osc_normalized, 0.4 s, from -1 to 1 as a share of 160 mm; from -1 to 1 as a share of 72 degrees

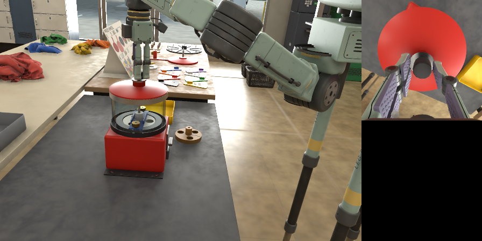R 712 -81 305, 0 0 -100, 49 -87 0, 36. Base. Camera 568 794 554, 1 -91 -42, -100 -4 6

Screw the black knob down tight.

[-0.002, -0.001, -0.002, -0.002, -0.005, 0.642, 0.40, 0.000, 0.000, 0.000]
